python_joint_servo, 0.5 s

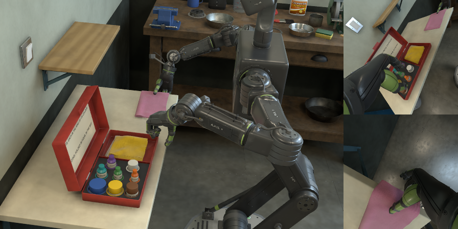R joints 25 69 -48 88 -86 52 -78, 443 -348 800, 25 85 -46, 5 -49 -87, 96, tips 15 -11 123, 24 102 125, 7 102 125, -10 40 66, -21 39 59. L joints 86 105 -78 129 107 -55 -17, 338 338 1055, 8 -5 -100, -78 62 -10, 40, tips 15 -19 124, 23 -74 125, 6 -75 125, -10 -40 66, -21 -39 60. Torso joints 439. Base. Camera 210 1626 1965, 6 -84 -53, -99 -10 5
right.servo_j([0.440, 1.208, -0.838, 1.544, -1.503, 0.904, -1.358])
right.gripper.move(0.096)
right.move_thumb(0.015, -0.011, 0.123)
right.move_index(0.024, 0.102, 0.125)
right.move_middle(0.007, 0.102, 0.125)
right.move_ring(-0.010, 0.040, 0.066)
right.move_little(-0.021, 0.039, 0.059)
left.servo_j([1.508, 1.827, -1.357, 2.260, 1.869, -0.959, -0.289])
left.gripper.move(0.040)
left.move_thumb(0.015, -0.019, 0.124)
left.move_index(0.023, -0.074, 0.125)
left.move_middle(0.006, -0.075, 0.125)
left.move_ring(-0.010, -0.040, 0.066)
left.move_little(-0.021, -0.039, 0.060)
torso.move(0.439)
base.move(0.000, 0.000, 0.000)

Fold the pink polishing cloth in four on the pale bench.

right.servo_j([0.420, 1.204, -0.815, 1.481, -1.409, 0.917, -1.458])
right.gripper.move(0.084)
right.move_thumb(0.014, -0.007, 0.125)
right.move_index(0.024, 0.101, 0.125)
right.move_little(-0.020, 0.039, 0.059)
left.move_thumb(0.015, -0.019, 0.125)
left.move_index(0.023, -0.073, 0.125)
left.move_little(-0.021, -0.039, 0.059)
